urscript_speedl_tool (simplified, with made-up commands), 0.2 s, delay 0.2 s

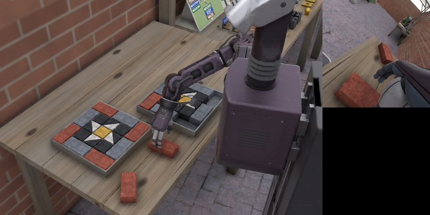R 9 943 930, 0 100 1, -52 1 -86, 64, tips 13 1 105, 20 78 105, 5 78 105, -8 34 55, -18 32 50. Base. Camera 1002, 0 65 76, 100 0 0

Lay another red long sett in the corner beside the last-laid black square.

speedl(in_tool([0.000, 0.000, 0.000, 0.00, 0.00, 0.00]), a=5)
rq_move(50)
set_thumb([0.000, 0.000, 0.000])
set_index([0.000, 0.000, 0.000])
set_middle([0.000, 0.000, 0.000])
set_ring([0.000, 0.000, 0.000])
set_little([0.000, 0.000, 0.000])
set_base([0.000, 0.000, 0.00])
